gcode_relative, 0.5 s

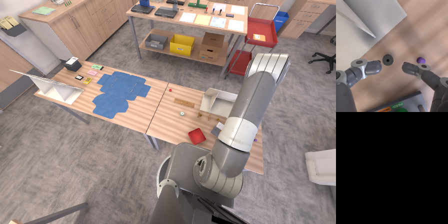R 536 -270 846, 11 -21 -97, -70 -71 7, 36, tips 0 -31 157, 30 125 157, 0 28 160, -30 122 159. Base. Camera 2 176 1723, 45 15 -88, 31 -95 0

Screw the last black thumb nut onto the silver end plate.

G91 G1 X3.3 Y0.8 Z-13.1 A-0.5 B-0.1 C1.2 S35.5
